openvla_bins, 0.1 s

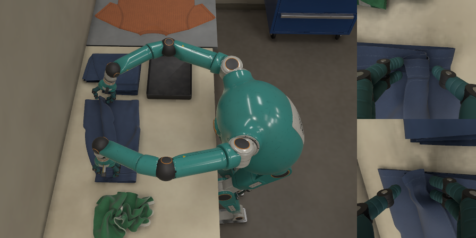R -393 -107 2057, -35 54 77, 94 21 28, 42, tips 0 -32 145, 12 27 147, -12 28 147. L -321 246 1810, -1 59 81, -100 -2 0, 43, tips 0 32 145, 12 -27 146, -12 -29 146. Base. Camera 1651, 0 -58 -81

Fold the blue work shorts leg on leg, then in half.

127 128 127 129 127 129 114 128 129 128 128 128 128 128 127 128 127 128 128 128 127 128 116 128 127 128 128 129 128 128 129 128 128 128 128
